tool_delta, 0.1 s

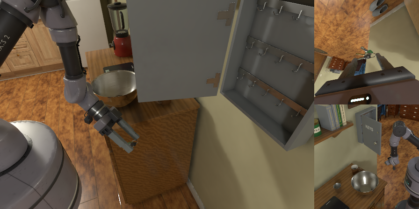R -107 537 441, 67 67 -32, 18 27 95, 69. Camera 1544, -2 63 78, 100 3 0

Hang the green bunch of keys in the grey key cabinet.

R477465536507496510494
